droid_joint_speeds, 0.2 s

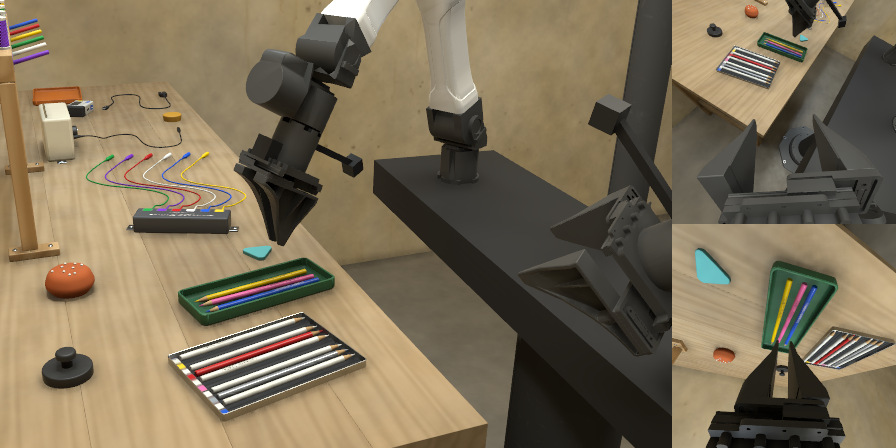R joints 31 18 108 24 96 4, 421 -96 78, 46 16 -87, -42 91 -5, 14. L joints -44 -18 141 79 41 81, 252 266 192, 36 -71 -60, -76 -60 25, 75. Camera 644 838 489, -28 -88 -38, -95 30 2

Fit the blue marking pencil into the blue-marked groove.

[0.00, 0.27, -0.07, -0.13, 0.01, 0.50, 0.81, 0.00, 0.00, 0.00, 0.00, 0.00, 0.00, 0.00]
